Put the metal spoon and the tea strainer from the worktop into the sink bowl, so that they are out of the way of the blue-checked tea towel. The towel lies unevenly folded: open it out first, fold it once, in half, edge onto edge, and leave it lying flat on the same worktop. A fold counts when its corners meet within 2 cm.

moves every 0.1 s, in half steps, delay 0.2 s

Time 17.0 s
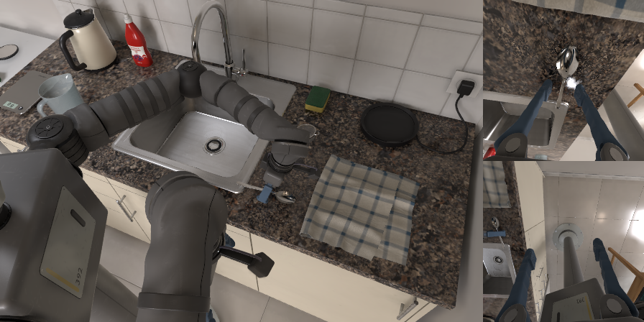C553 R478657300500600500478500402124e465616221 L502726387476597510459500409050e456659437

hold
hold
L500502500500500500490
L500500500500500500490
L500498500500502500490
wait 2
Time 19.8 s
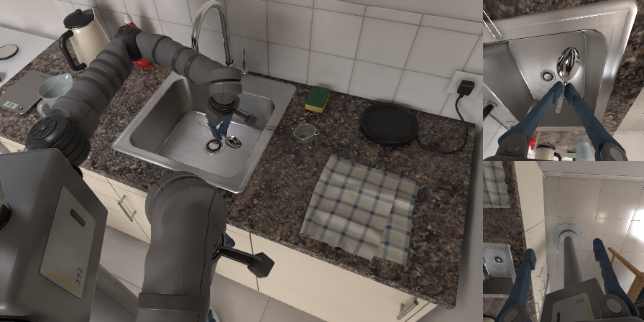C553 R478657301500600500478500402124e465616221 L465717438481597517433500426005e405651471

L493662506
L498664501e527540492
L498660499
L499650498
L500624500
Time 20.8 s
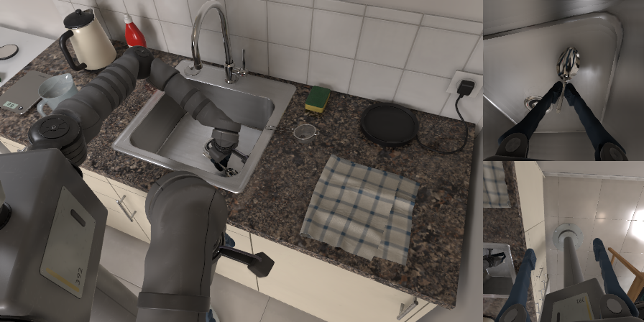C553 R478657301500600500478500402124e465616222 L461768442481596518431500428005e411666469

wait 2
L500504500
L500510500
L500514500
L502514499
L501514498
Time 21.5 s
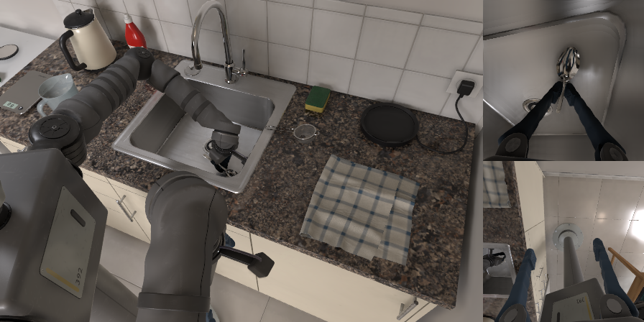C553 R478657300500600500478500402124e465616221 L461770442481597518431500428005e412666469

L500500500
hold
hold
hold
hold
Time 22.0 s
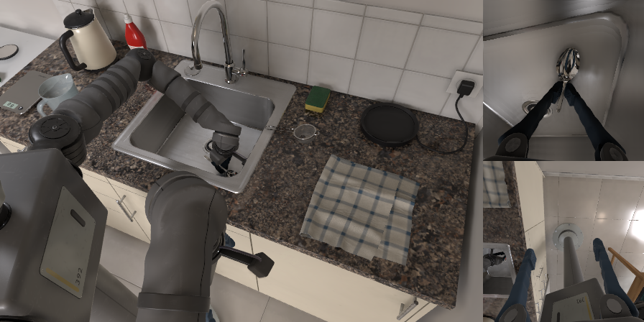C553 R478657301500600500478500402124e465616221 L462771442481597518431500428005e412667468

hold
L500500500500500500540
L499500498500502500540
L499500498500502500540
L499500498500500500540
L500500500500500500531
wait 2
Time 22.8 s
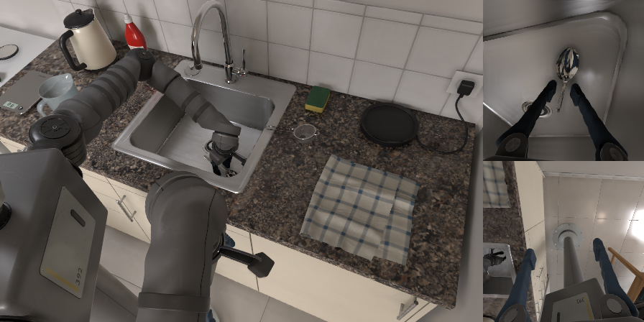C553 R478657300500600500478500402124e465616222 L461770442481597518430500428044e412667468

L502480501501500496500
L507448502502500491500
L511402501501502483500
L515364500499502477500
L515342502500502473500
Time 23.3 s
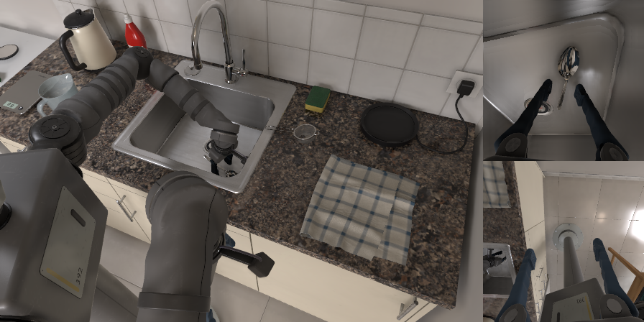C553 R478657300500600500478500402124e465616221 L462764442485597519430503428050e408664470

L517330501500502473500
L517326501500502473500
L519326501500502473500
L534332502502498479500
L556344506503492491500
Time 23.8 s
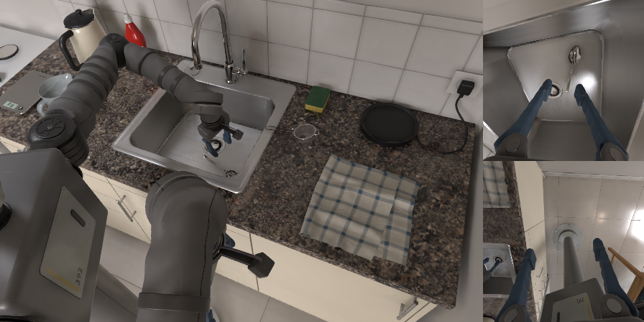C553 R478657300500600500478500402124e465616221 L465735442502598519431515429050e395657473

L592374508505482509500e607466481
L626412510506470527500e677456456
L643450510506464540500
L643474510507462546500
L631490507507464546500
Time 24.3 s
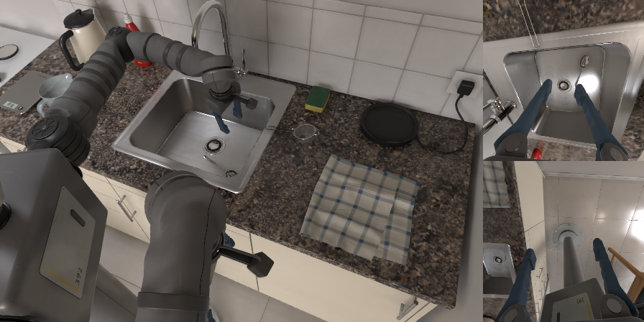C553 R478657301500600500478500402124e465616222 L480709444500598521438516423050e403651472

L614500506508470539500e673462381
L599508504506474534500e648470381
L587512505506478527500
L579516506506478525500
L566530505506482519500
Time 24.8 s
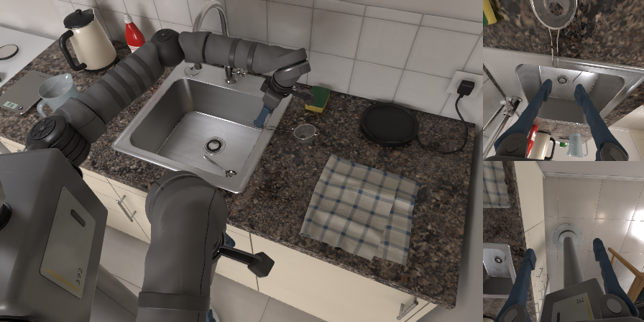C553 R478657300500600500478500402124e465616222 L506708446465591520455502411050e446642447

L553546503505486515500
L532542503
L517530501
L507514502502500501500
hold
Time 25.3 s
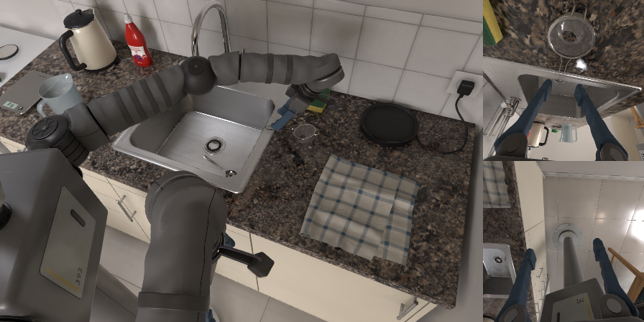C553 R478657300500600500478500402124e465616222 L515714446454587518464500407050e463648426

hold
hold
hold
L501526502
L502552506
L500570506
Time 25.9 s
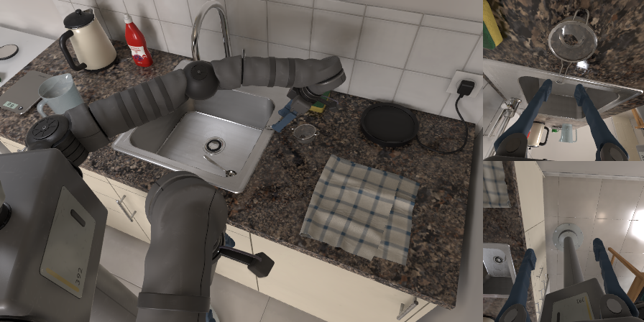C553 R478657300500600500478500402124e465616221 L516715446453587518463500407050e464649425

L501568504
L501546502
hold
L500510500
hold
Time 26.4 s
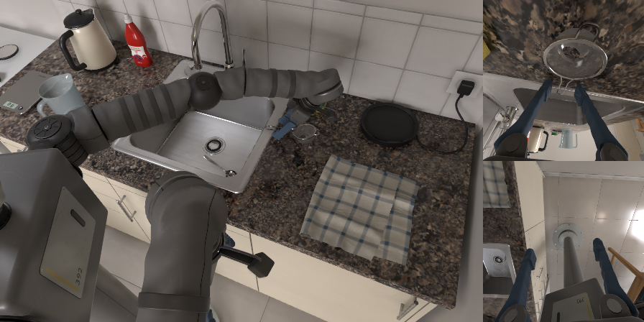C553 R478657300500600500478500402124e465616221 L516726447453586518463500407050e465657423

hold
hold
L501500502499498498462
hold
hold
hold
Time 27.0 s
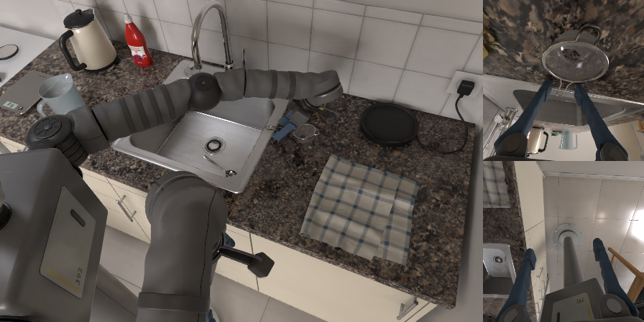C553 R478657300500600500478500402124e465616221 L516727447453587518464500407050e465657423

hold
hold
hold
hold
L502500499500500500494
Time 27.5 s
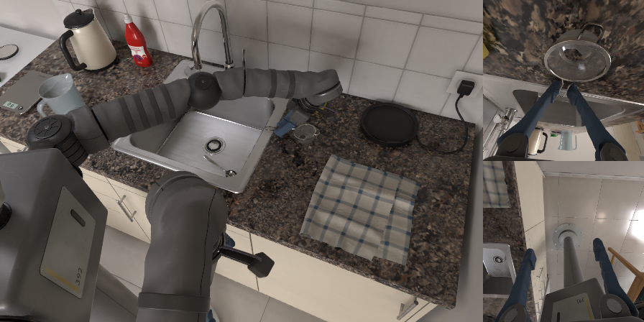C553 R478657300500600500478500402124e465616221 L516727447454587518464500407017e464657424

hold
hold
L500500500
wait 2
R521514521500498494460 L495464504499510502500
R542528542498496488460 L488430508499522502500
R560542561499494482460 L468416520498536501500
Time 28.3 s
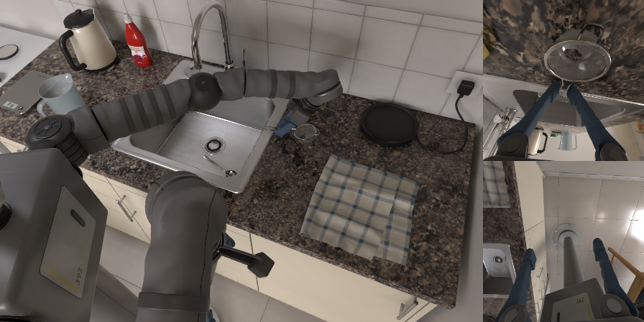C553 R478657301500600500478500402124e465616222 L516727447454587518464500407017e464656423

R567546572498494480460 L448426530499546498500
R570548575499492477460 L430440538499552498500
R579554583499492475460 L412458547501558498500
R590558592498490471460 L392476557501566498500
R600566604497490470460 L374494567503574495500
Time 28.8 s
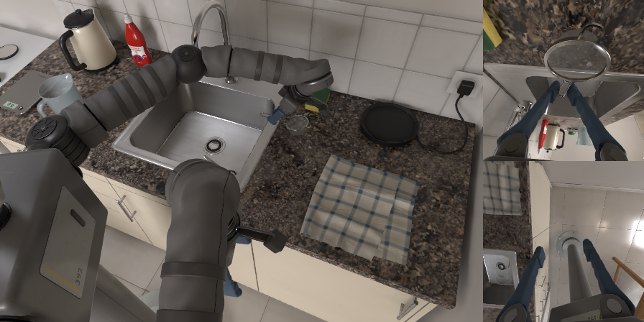C553 R490665313512599499482501402084e471618234 L508713452461587530441501420017e449641444

R609572614498490465472e537538604 L361506573502582493500
R615576618497488463500e535546609 L363530566503584495500
R618578621499488463500 L377566557501580498500
R618578623497488463500 L408610540502568501500
R618578623499488463500 L444644523501552504500
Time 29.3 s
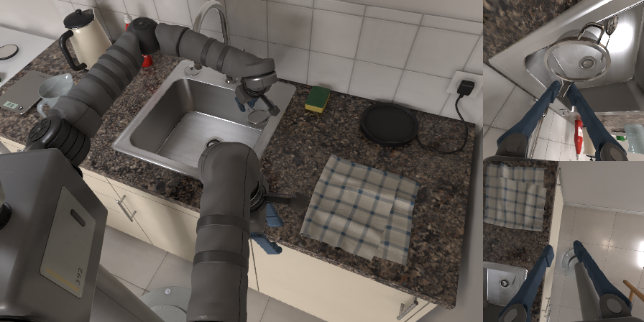C553 R510679333532595499489502401042e478625254 L483713466485587547408506460017e413642468

R618576623499486461500 L474664510500538506500
R618578623499486461500e504574620 L492674502500530506500
R618578623499486461500e494570627 L498674499500526506500
R618578623499488461500e483572632 L499672498499524504500
R612586615497488463500 L499654498499522504500
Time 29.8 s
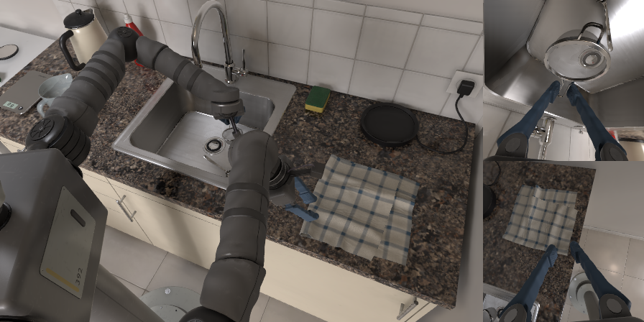C553 R533694358553585500498502400030e480637279 L474742470498586551400503492017e408653471

R598600604499488467500 L499624498499518502500
R576606580498490473500e466592602 L499584498
R546600551e471576571 L499544498498506501500
R524576526 L500518500
R509546510503498495500
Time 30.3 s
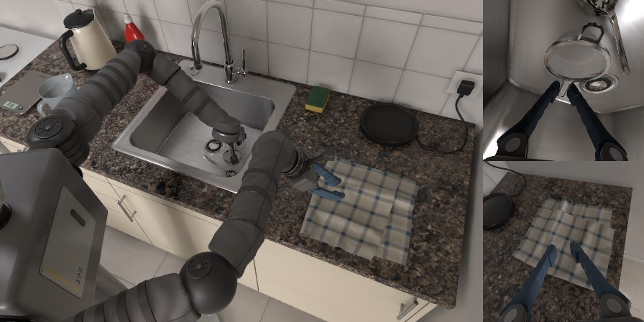C553 R552711377569573503505499400030e475650299 L474767470502586551400500504017e414660468

R505522503
hold
hold
hold
L500500500500500500517
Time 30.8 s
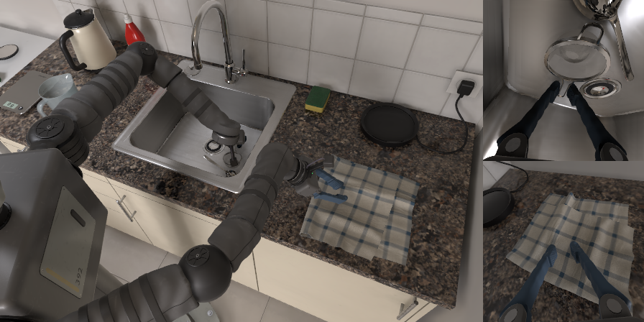C553 R555721381572570504506500400030e473657304 L474769470502586550400499505017e415661468

hold
hold
hold
hold
hold
R500504500 L502494499
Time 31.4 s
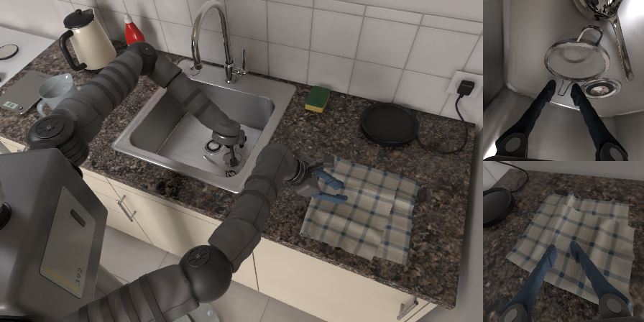C553 R555721381572570505506500400030e473657304 L474769470502586550400499505034e415661468

R500526500 L503464495500504494500
R500548500 L507428488499506490500
R500548500 L509386483499510484500e432460524
R496530499 L514356477498512480500e418458525
R480512504 L513340475498512478500
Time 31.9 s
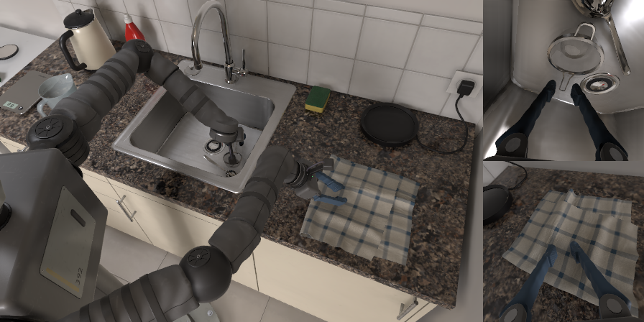C553 R555726381572570505506500400030e472660305 L475760469507586550400504507034e409658470

R457510509 L513334473498512478500
R433510514 L515332473498512478500
R418510518 L521332471498512478500
R418510518 L536342460497504482500
R425510516 L557360447493494490500
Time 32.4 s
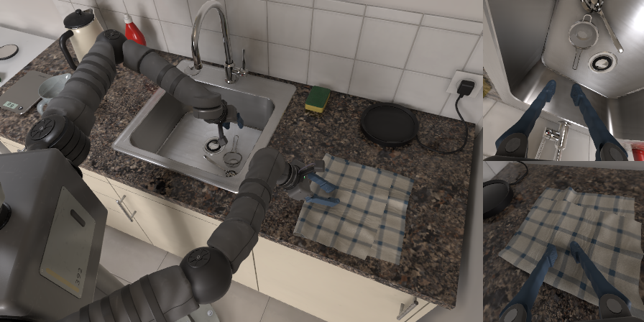C553 R547726382572569505506500400030e473658304 L478728463525585547403520516034e392653474

R447504512 L590400429488480502500e627436472
R470492505 L615440416485466513500
R487464500 L632476404481456520500
R505434490501504502500 L639496398480452523500
R532420461500510500500e511452474 L641508393474450518500
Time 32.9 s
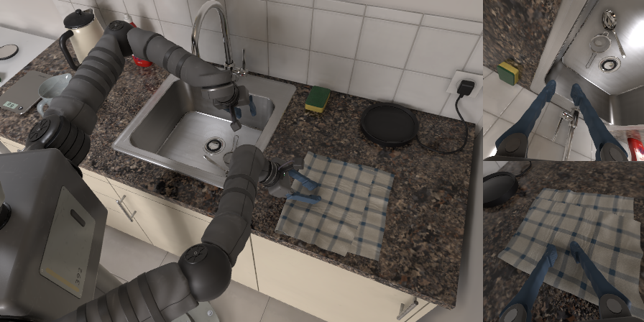C553 R537725384572569505506500400030e473654304 L495709450518588543402520501034e414642468

R558428428499520502500e516460462 L645510392467450510500
R584452396499528502500 L647512391461448497500
R596474380501532504500 L650510393454448485500
R600492372501534504500 L646508396450448471500
R603502369501536502500 L646506400446448460500
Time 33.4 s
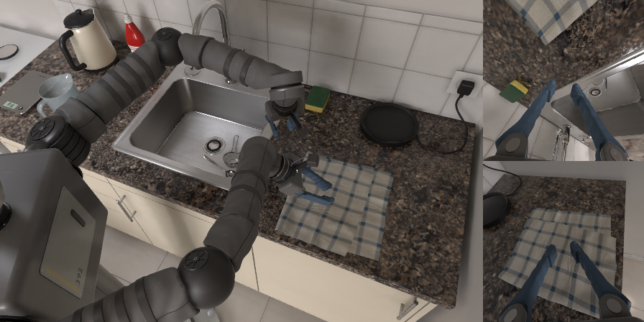C553 R548713371571570495494500400030e476647297 L523710429500597525407509464034e447642447

R603508369501536502500 L641504406446448451500
R598516375499534502500 L636502411445450448500
R578534399501526502500 L634500416446450445500
R552550430500518500500 L632496419445450443500
R526546463500510500500 L632496419445448443500
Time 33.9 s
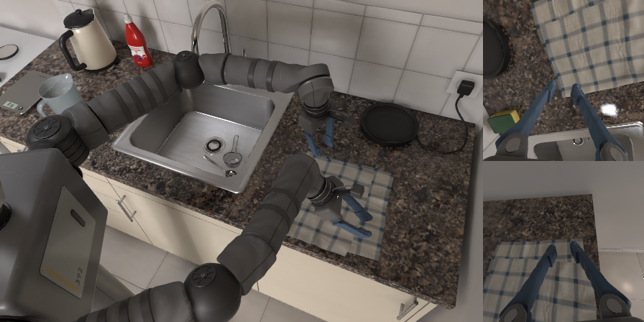C553 R568715346566572480471500404030e478651293 L551711410525597493429513430034e455655439

R512528484 L636500418446450445500
L641514420452454450500
L645530425458460456500
L632544438471472467500
L608550455483482478500
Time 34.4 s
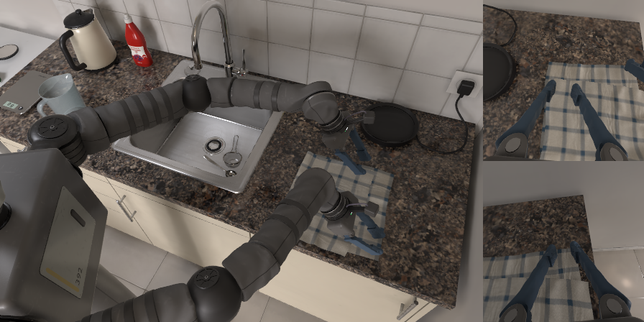C553 R572720342565572477467500406030e478655294 L575713395557579478457505410034e457668434

L570538475
L537522491
hold
hold
hold
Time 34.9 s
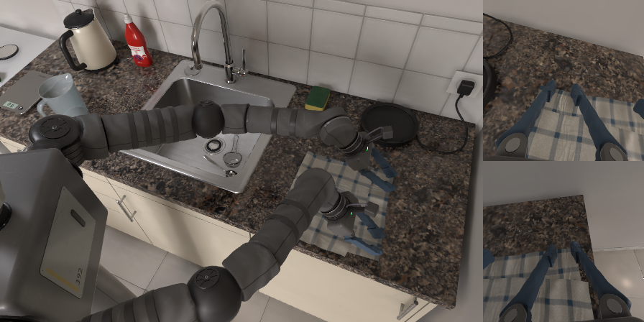C553 R572720342565572477467500406030e478655294 L592720387567570476467500406034e465675416

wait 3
L501500502
hold
hold
L501498502
hold
hold
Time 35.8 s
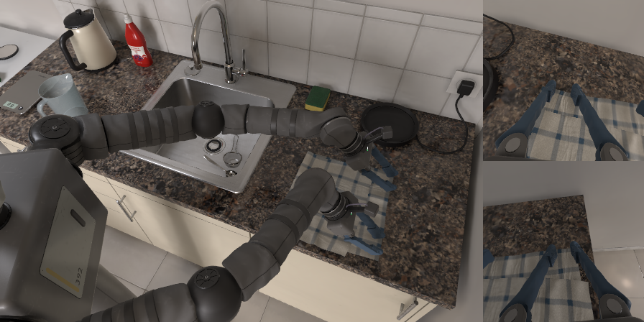C553 R572720342565572477467500406030e478655294 L592720388568569476467501406034e465676416

R510518497 L504500507498500501496
R517532493 L510502514
R517534493 L515518521
R511522497 L517534522
R506518498 L511540517
R503520503 L506538507
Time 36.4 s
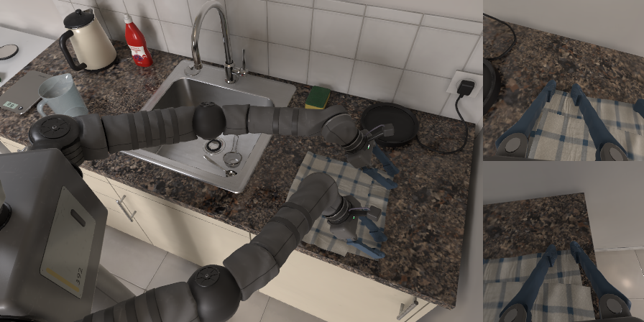C553 R574724341565572477466500406030e477658295 L593721390568570476467500406032e466675414

R506518513 L498528492
R509514524 L491518478
R507514523 L491510478
hold
L496510493
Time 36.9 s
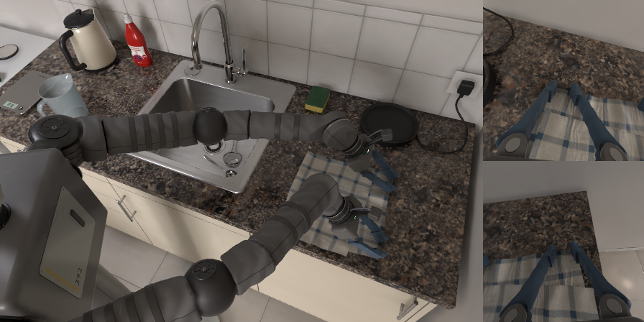C553 R575726342566572476466500406030e475662299 L594726389568569476467500406030e466677411

hold
hold
R499514502
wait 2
R499514502501500502490 L500510500501500502490
R499514502501500502490 L500510500501500502490
R499514502501500502490 L500510500501500502490
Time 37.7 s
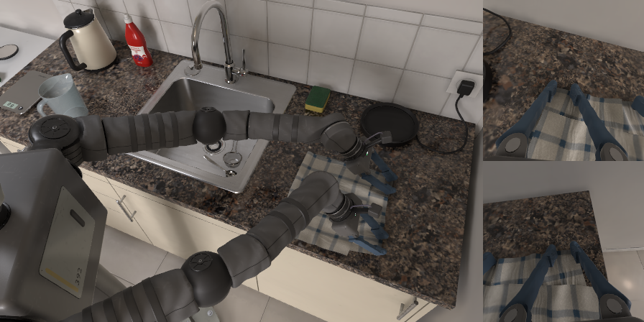C553 R576726344566571476467500406030e472663304 L593726388568569476467500406030e466678412

L501510502501500502490
R498514501501500502490 L501510502501500502490
R498514501501500502490 L501510502501500502490
R498514501501500502490 L501510502500500500490
R498512501500500500493
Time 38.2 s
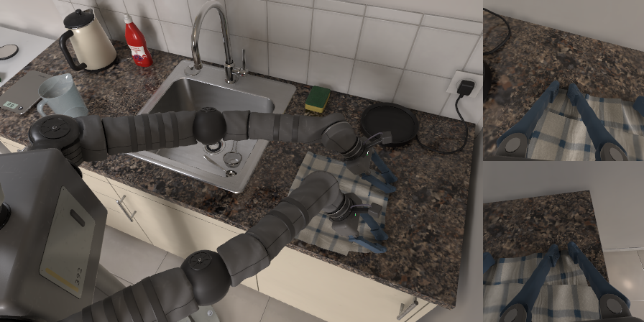C553 R576726344566571477467500406020e472664304 L593726388568569476466500406020e466677412

R498512501500500500495 L499510502500500500491
R498512501500500500495 L499508502501500502495
R498510501501500502500 L499508502501500502495
hold
hold
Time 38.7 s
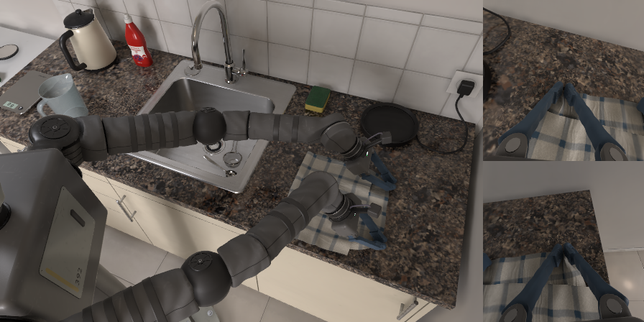C553 R576727344566571477467500406003e472664304 L593727388568569475466500406002e466678412

hold
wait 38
R498478501 L500474500
R498444501 L500440500500498500500
R501402502499498498500 L500398500499498498500
R500370500498498494500e523418458 L499368498498498494500
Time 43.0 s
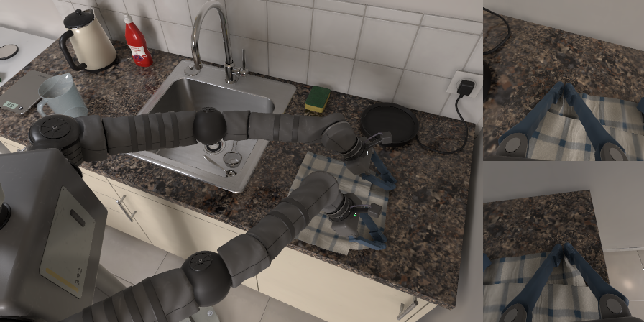C553 R576726344566572477467500406002e473662303 L593726388568570475466500406002e466676413

R500346500499496490500 L499346498497500490500
R502330499498494486500 L500330500496500487500
R501316498497494482500 L500316500495500483500
R499312498494494481500 L501312502492500481500
R499312498494494479500 L500312500492500481500
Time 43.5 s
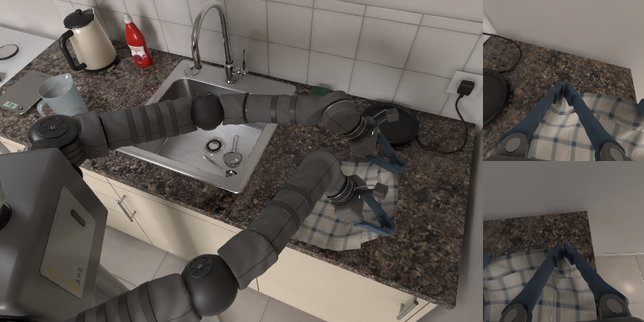C553 R576699344570568478469501405002e477643294 L593698388572565475467500406002e465666420

R499312498494492479500e484406480 L500310500492500481500
R499312498494492479500e480412483 L502310499492500481500
R501312498494492481500 L502310499492500481500
R500310500494492481500 L502312499494500481500
R500310500494494481500 L500310500494500481500
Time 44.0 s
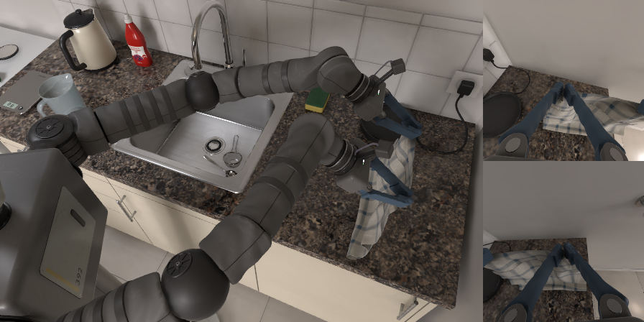C553 R576665344579557479474501404002e475627290 L593665388579556473467500405002e465655423

R499310498494494479500 L500312500494500481500
R499312498494494479500 L500310500492500481500
R499310498496492478500 L501312502492500481500
R496316499496492478500 L496316501494500481500
R481340506496492480500 L479342508495500483500
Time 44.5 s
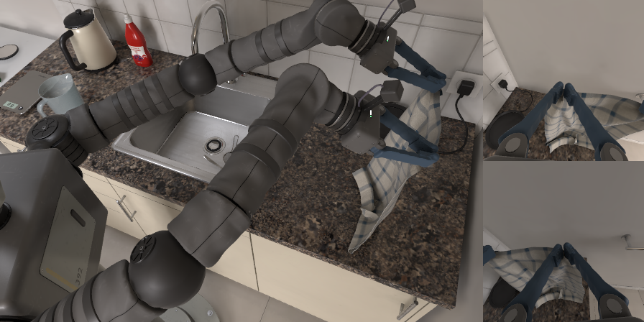C553 R576628344587546481478501402002e468612291 L594627388585544471467500406002e465638419

R461380516496494487500 L461380516496500487500
R439456527498496494500e482462480 L442456528498498494500
R424530533499500504500e495470462 L427528534501498502500
R415586536502502512500 L415588536503500510500
R409612538504502520500 L406616536505502515500
